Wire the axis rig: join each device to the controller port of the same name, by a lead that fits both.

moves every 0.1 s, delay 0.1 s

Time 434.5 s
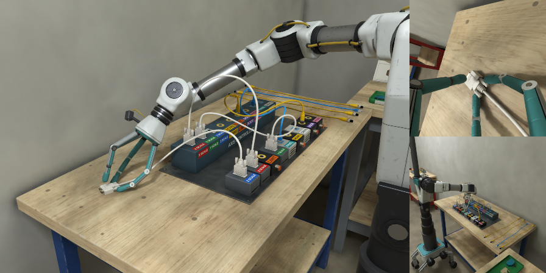C524 R444624460444570456556571543035t500470699i519509700m480508701e565541515

R500493498501501499500
R500486498
R499477498502500497500
R499471498503500496500
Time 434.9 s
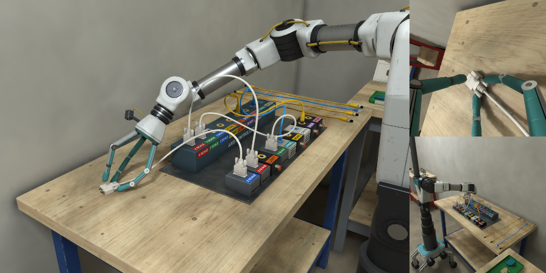C524 R444623460444571457556571543036t500470699i519509700m480509701e565539515

R499471498503500496500
R500475498503500496500
R501483498
hold
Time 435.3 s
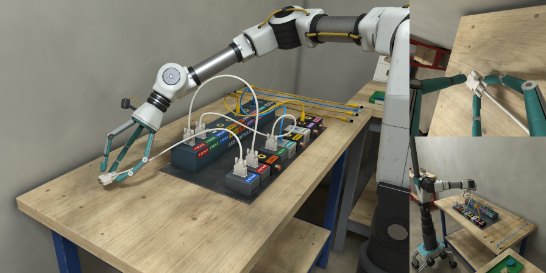C524 R444615460447574459559567545036t500470699i519509700m480509701e563530515

hold
hold
hold
R501493499501504499500
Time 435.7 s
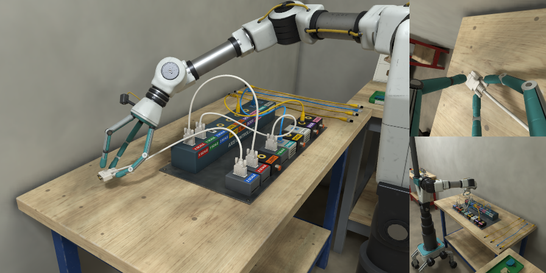C524 R444613460448575459560566545036t500470699i519509700m480509701e562528515

R502486499502508498500
R503474499504516495500e490441489
R506464500505522492500e487421479
R507456502506528489500e486411469
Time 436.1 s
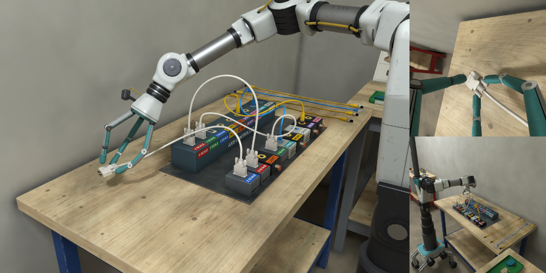C524 R444609461447577466566563541036t500470699i519509700m480509701e561521514

R508452503505531488500e488418464
R507450505504533487500e491430463
R507450506503533486500e493444465
R506450506502534486500e494459470
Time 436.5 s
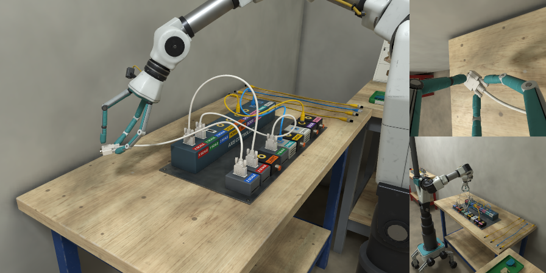C524 R446595463449585487583553519036t500470699i519508700m480509701e557494504

R506450506501534486500e494473476
R506450507500534486500e493485482
R506450508499533486500e492489482
R506451508498533486500
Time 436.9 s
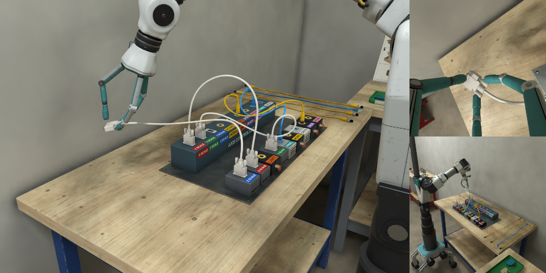C524 R449580467461592504591539488036t500470699i519508700m480509701e556482495

R507451507497533487500
R507450507495533487500
R507451507494533488500e489499484
R508452509493532489500
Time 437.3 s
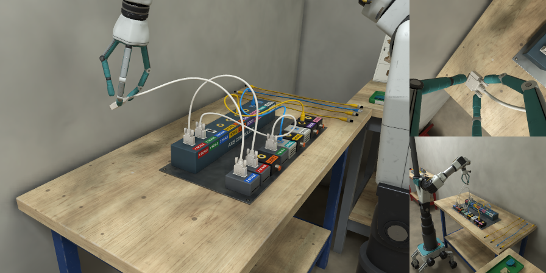C524 R452566471477597511585525455036t500470699i519508700m480510701e553478488

R509454511492532489500
R514459514491532490500
R520467518490533491500
R528479526490533492500
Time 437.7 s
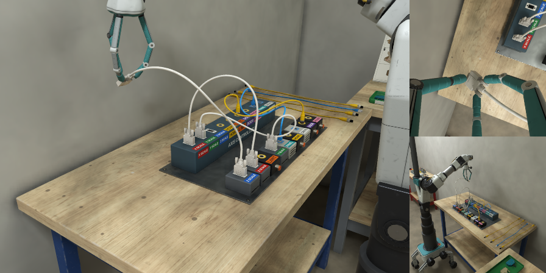C524 R455553474491599508570513429036t500470699i519508700m480510701e550478485

R536490533489533492500e517510531
R541497538488533493500
R544502539487532494500
R546503540487532496500
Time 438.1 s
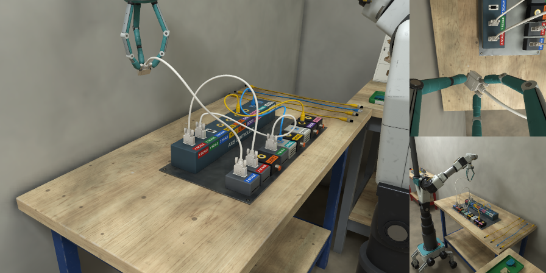C524 R467549484501600496536496407036t500470699i519508700m480509701e555479492

R547504539487532497500
R548503538487533498500
R548504538487533499500
R548504537486533500500
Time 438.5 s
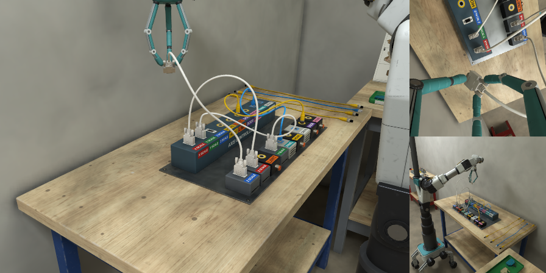C524 R480550494500599484507484402036t500470699i519508700m480509701e570481507

R549504536486532501500e567520543
R550504536487532502500e572523540
R550505535487532503500e576524535
R547509533488530505500
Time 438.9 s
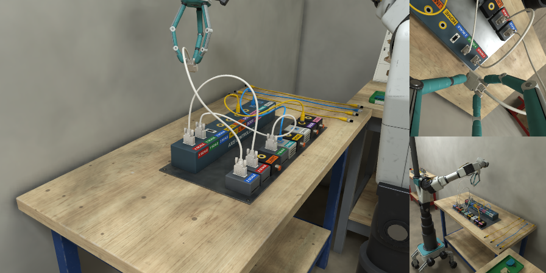C524 R496552507490595470469468411036t500470699i519508700m480509701e590485521

R542514528488527506500
R532527521488519506500
R522539514488512507500
R513551508489506507500
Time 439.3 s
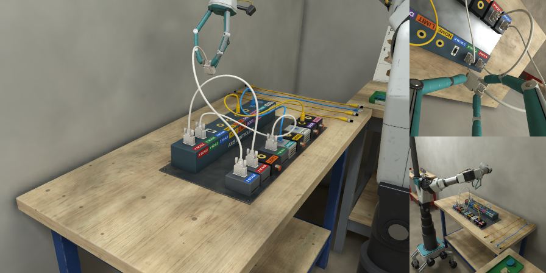C524 R507555515476590463450456426036t500470699i519508700m480509701e613493529

R508557505489503507500
R506559503490501508500
R505560503490500508500e515539507
R505560503490500508500
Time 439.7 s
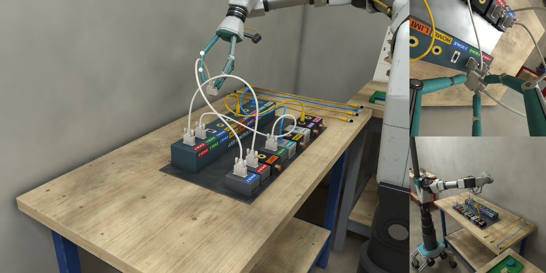C524 R510574517466582453450442435036t500470699i519508700m480509701e621506532

R505558503491501508500
R504552502492501506500
R503543501495501505500
R502530499497500503500
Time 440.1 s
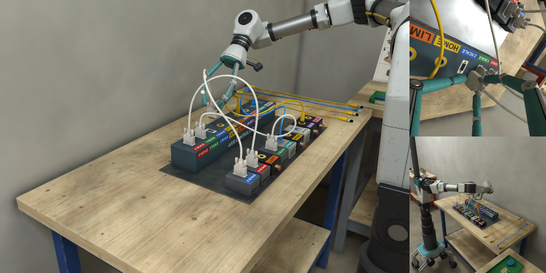C524 R510591518460574445455432442036t500470699i519508700m480509701e624517534

R501519499
R501509498
hold
R500500498
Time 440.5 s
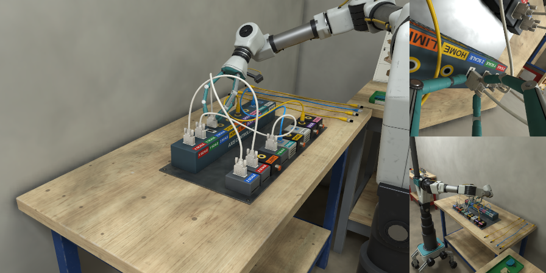C524 R511598518459572444456430443036t500470699i519508700m480509701e625522534

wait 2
R500499499500501500500
R500500498499501500500
R501500498498501501500
R501501498498501501500
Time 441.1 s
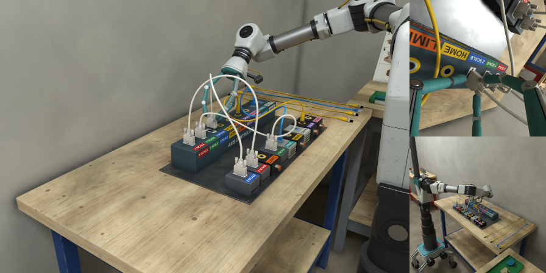C524 R511598518458572444456430444036t500470699i519508700m480509701e625522534

hold
R501501498
hold
hold
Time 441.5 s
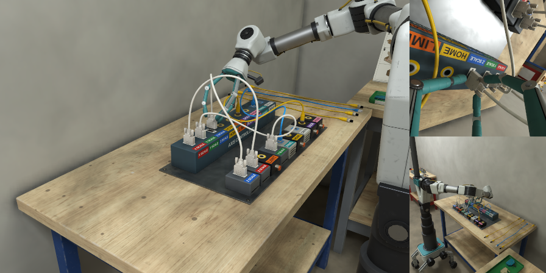C524 R511599518457570443456429445036t500470699i519508700m480509701e625523534

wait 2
R499499498
R499499497
R498499496
R498499495
R498498495
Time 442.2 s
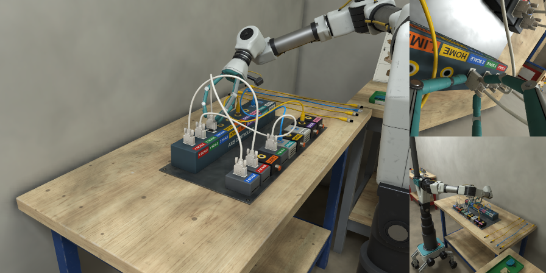C524 R511599518457570443456429445036t500470699i519508700m480509701e625523534

hold
hold
hold
hold
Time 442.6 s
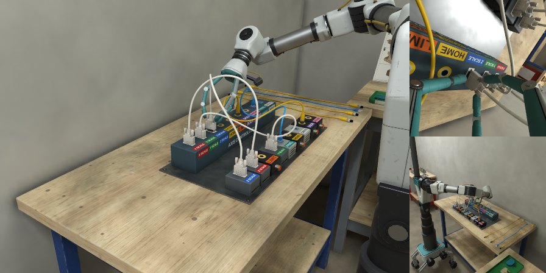C524 R510599517457570443456429445036t500470699i519508700m480509701e625523534

R500500498
R500501498
R500502498
R500502498
hold
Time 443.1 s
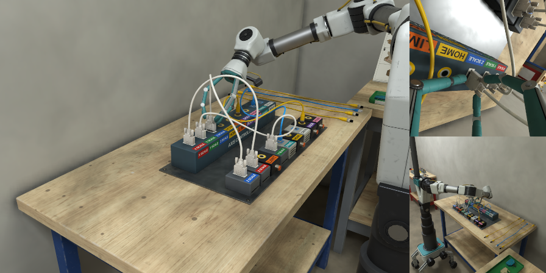C524 R510600517457570443456429445036t500470699i519508700m480509701e624523534

hold
hold
R500500499501500499500
R500501498502500498500
R500500498506500495500
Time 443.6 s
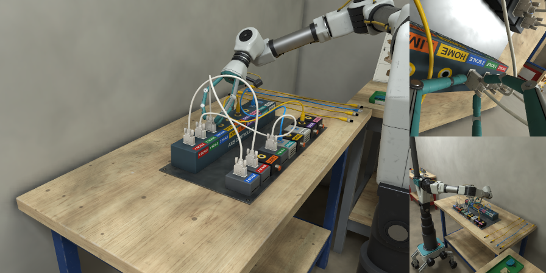C524 R510600517458571443456429445036t500470699i519508700m480509701e624524534

R499498496510500492500
R498496495515500488500
R498495495518500486500e479476498
R497495494520499485500
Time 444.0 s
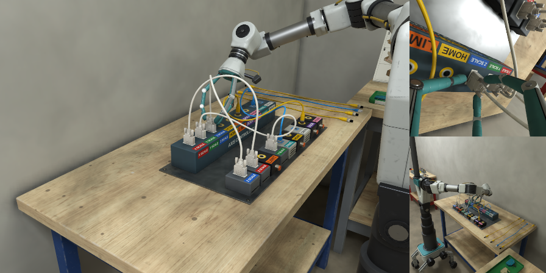C524 R510600517464579451450439438036t500470699i519509700m480510701e622520534

R497495495520499485500e472476496
R497495494520499484500e469478495
R497496494520500484500
R497496494520500484500e463480492
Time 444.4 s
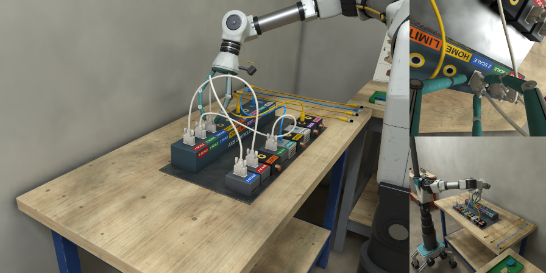C524 R510600517478592469443462427036t500470699i519508700m480510701e614511533

R496496494520500484500e460481490
R496497494520500485500e458482488
R496498494518500486500
R498500495514500489500
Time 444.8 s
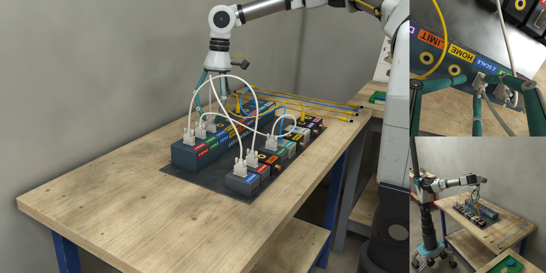C524 R510599517493599489439487422036t500470699i519508700m480510701e602505530

R499502497
R500503498
hold
hold
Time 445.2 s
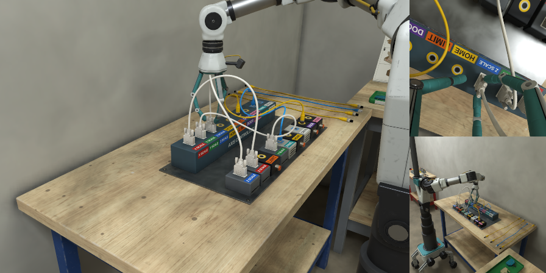C524 R509599516501600498438499421036t500470699i520508700m480510701e594501527

hold
Ri495500499m505499499
Ri499500500m500500501
Rt500499500i501501500m499501500
Rt500498500i501501500m498501500
Rt500497500i501501500m499501499
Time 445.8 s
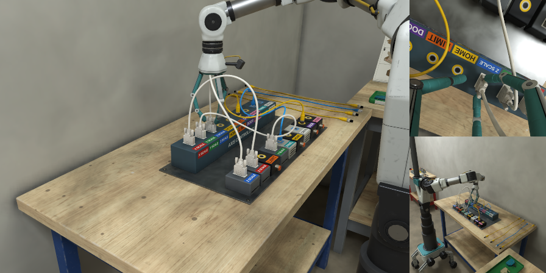C524 R509600517501600499438500421039t500470699i521508700m478510702e594501527

Rt500497500i502501500m498501500
Rt500499500i501501500m499501500
Rt500502500i501501500
Rt500503500i503504499m497503499
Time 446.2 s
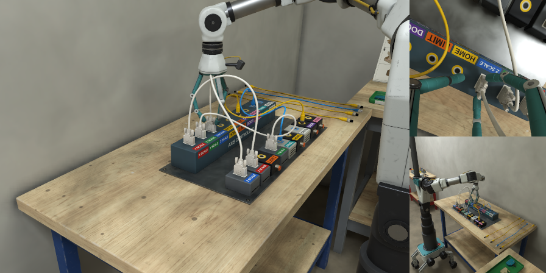C524 R510600517501600498438499421043t500467699i523509701m477512701e594501527

Rt500504500
Ri501503499m499502499
hold
hold
Ri500501500
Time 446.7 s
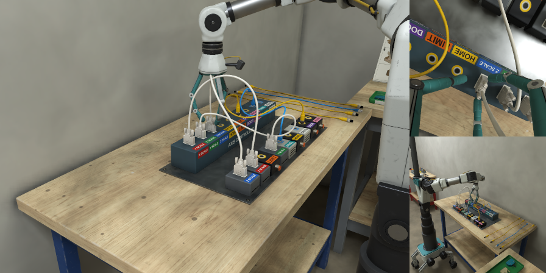C524 R510600516501600498438499421044t500472699i525514699m475514700e594501527

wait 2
R500497498501499500500
R500495498
R499491497501498500500
R499488497501497501500
R498486497501496501500
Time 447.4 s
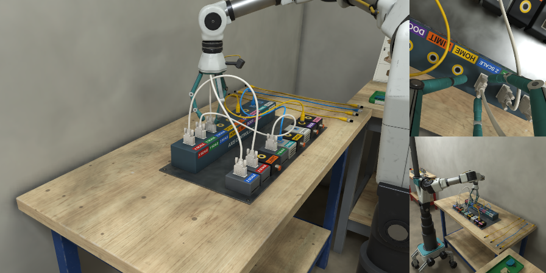C524 R509599516501600499439500420044t500472699i525514699m475514700e594500527

R499487497
R499490497
R499494498500499500500
R500497498500499500500
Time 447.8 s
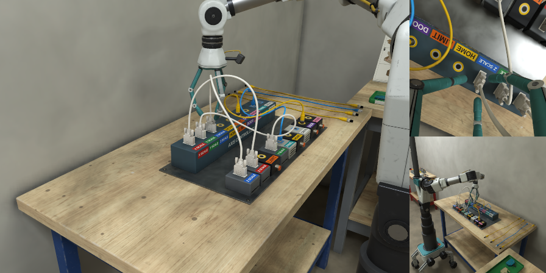C524 R509595516500600500442500419044t500472699i525514699m475514700e594499527

R500498499
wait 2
Rt500502500i498499500m504498499
Rt500508500i493496500m508495499
Rt500511500i490494500m511494500
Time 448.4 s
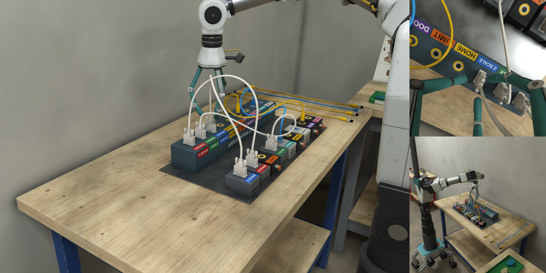C524 R509595516500600500443500418043t500472699i524514699m476514700e594499527

Rt500511500i490494500m510494500
Rt500511500i490494500m509495500
Rt500509497i488493496m512493496
Rt500501500i499500500m501499500
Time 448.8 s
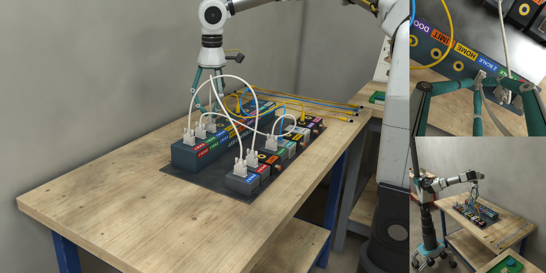C524 R509595516500600500443500418014t500487699i512507699m489506699e594499527

Rt500502500i496498499m504498499
Rt500516495i479489491m521489491
Rt500500501i500501501m500500501
Rt500502500i492497498m508497498
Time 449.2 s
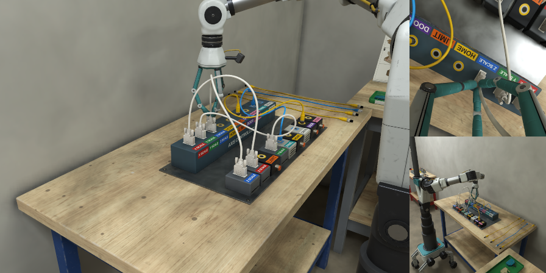C524 R509595516500600500443500418004t500492698i508504698m492503698e594499527

Rt500496502i501503501m499503501
Ri501503501m499503501
hold
hold
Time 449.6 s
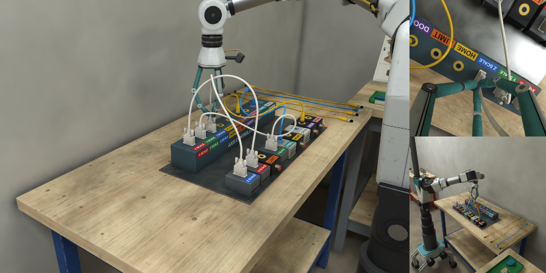C524 R509595516500600500443500418006t500491699i509505699m492505700e594499527

hold
hold
Ri499500500
hold
Rm500499500
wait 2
Ri499500500
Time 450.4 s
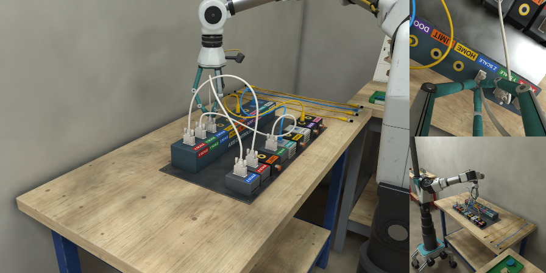C524 R509595516500600500443500418007t500490700i508505700m491505700e594499527

Rm501500499
hold
Ri499500500
R500501498
R500504498i499499500m501499500
R500507498
R501510499m501500500
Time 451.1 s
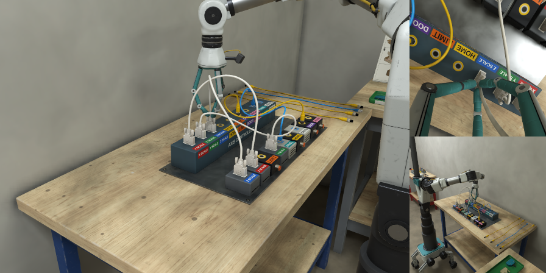C524 R509596516500600500443500418006t500490700i508505700m491504699e594499527

R501512499
R501514500m502501500
R501515500i499501501
R501515501i500502502
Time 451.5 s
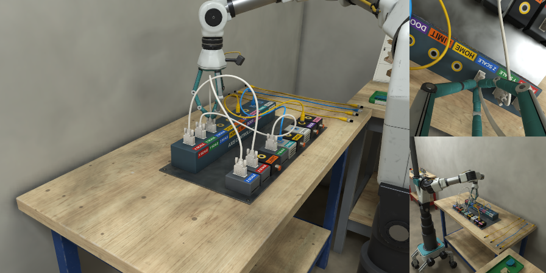C524 R508597515500600500443499418005t500490700i508503698m492503698e594500527

Ri499503502m501503502
hold
Ri499504503m500504503
Ri499505503m500505503
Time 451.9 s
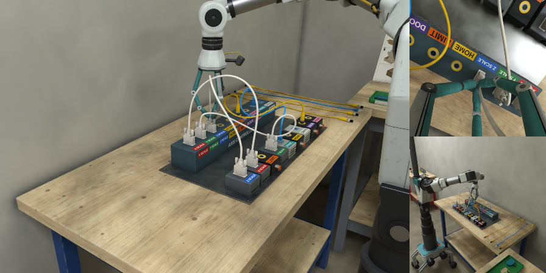C524 R508597515499600499443499418004t500490700i508502698m493502698e594500527

hold
R502514500t500497500i502507504m496508504
R501510500t500491500i508511504m489511504
R501507499t500488500i513515504m484515504
R500504498i516515504m481515504
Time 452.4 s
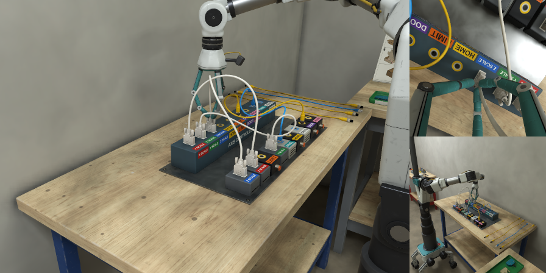C524 R509597516500600500442499418011t500484700i509505698m492505698e594500527

R499502496i517515504m480514504
Ri517513504m481512503
R500501496i516511504m498499499
R501500496i508504501m507493498
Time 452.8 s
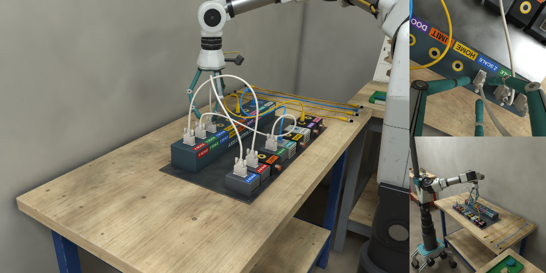C524 R508597516500600499443500418046t500478700i524519701m471520701e593500527

R501494498i497495499m508492499
R501489499i494493498
R501484500i494494499m502498500
R501482500i496496499
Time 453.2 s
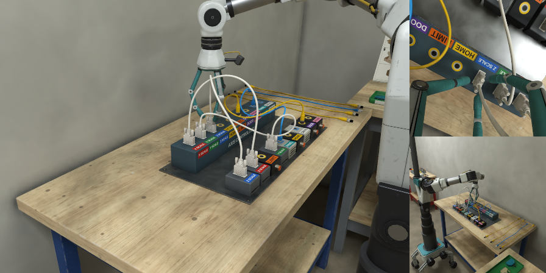C524 R508596516500600500443500418036t500478700i523514700m480512700e593500527

R502483499
R501488499
hold
Ri499500500
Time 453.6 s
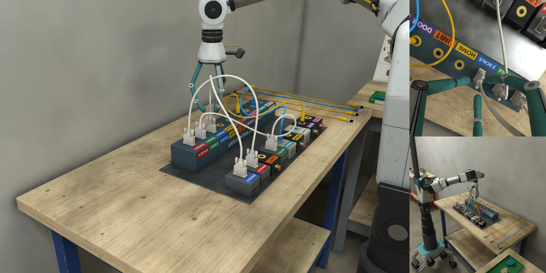C524 R509591516500600500443500418033t500478700i520511700m480511700e595498527

hold
hold
Rt500495500i504502500m496502500
Rt500489500i509505500m491505500
Rt500485500i513508500m487508500
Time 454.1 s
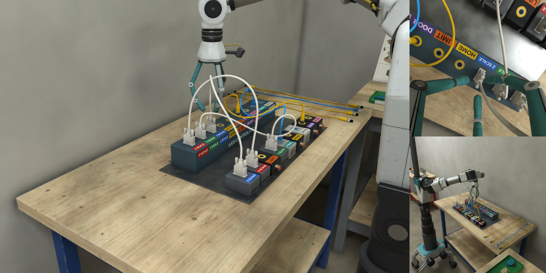C524 R509591516500600500443500418038t500474700i522513700m478513700e595498527

R500498498t500484500i515508500m486509500
Rt500488500i512507500m488507500
hold
hold
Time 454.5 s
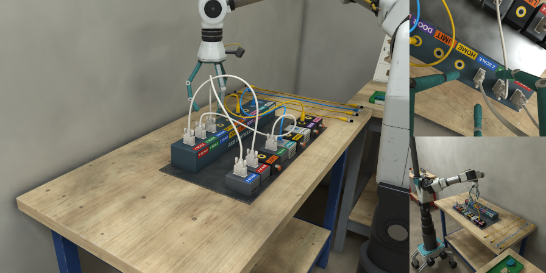C524 R509591516500600500443500418076t500455700i538522700m461523700e595498527

hold
R501497499
R501493499
R501486499
R500476498
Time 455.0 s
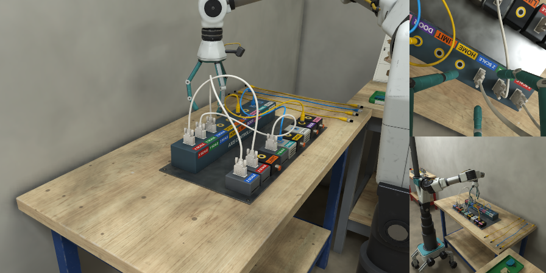C524 R509590516500600500443500418079t500454700i540523700m460523700e595497527

R500470498
R500469498501499500500
R500471499e502487496
R500474499501498499500
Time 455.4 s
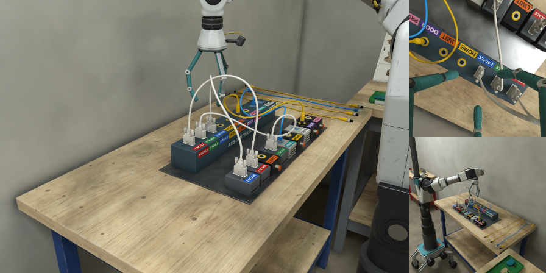C524 R509582516500600500443500418079t500454700i540523700m460523700e596495526

R500475498501498499500
R500476498501497499500
R500476498
R500476498501497499500
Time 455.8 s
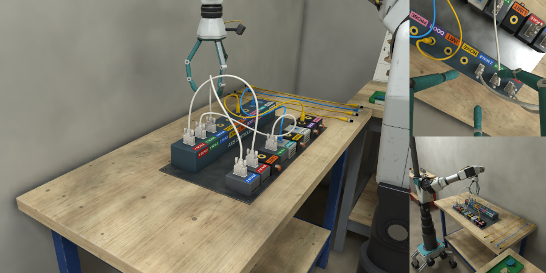C524 R509574516501600501445501417079t500454700i540523700m460523700e596490525

R500475498
R500474498502498499500
R500469498501498500500
R500461498
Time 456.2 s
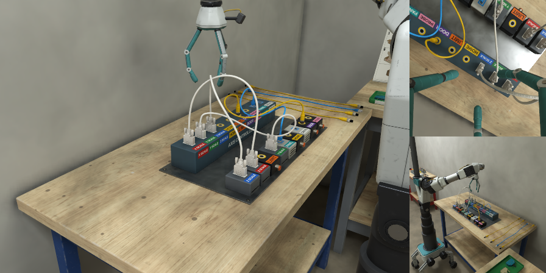C524 R509567516502600502447503415079t500454700i540523700m460523700e596488523

R500455498501499500500
R500456498
R500465498
R500478498
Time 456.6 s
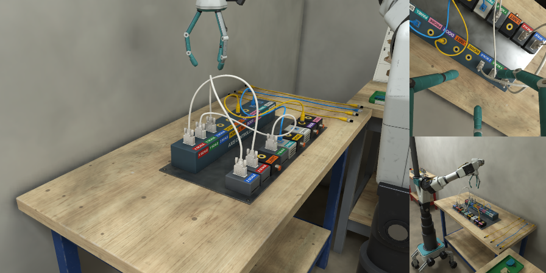C524 R508554516501600503448503415079t500454700i540523700m460523700e596483521

hold
hold
hold
hold
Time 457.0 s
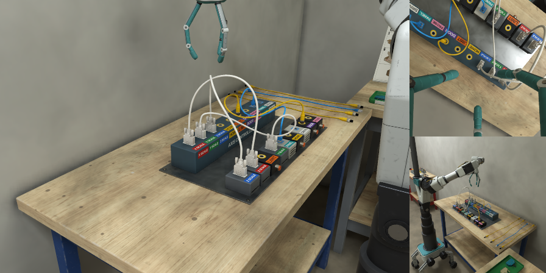C524 R508551516502600503448503415079t500454700i540523700m460523700e596481520

hold
B498496502
B496489505
B492481510
B489473514
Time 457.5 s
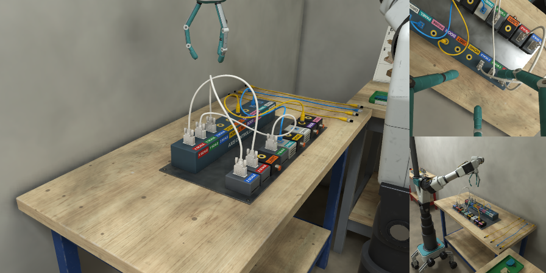C524 R509551516502600503449504414079t500454700i540523700m460523700e597481521

B486465518
B484458521
B481453524
B479448527
